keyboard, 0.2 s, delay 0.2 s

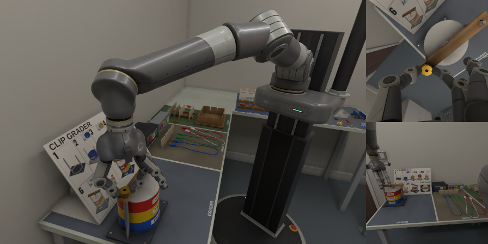R -132 400 441, 0 100 0, 88 0 48, 23, tips 0 -25 176, 30 96 176, 0 21 178, -30 98 175. Base. Camera 601, 2 42 91, 100 -5 0

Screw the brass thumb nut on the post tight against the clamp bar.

> w1 q6 z4 thumb 0 -5 1 middle 0 6 1
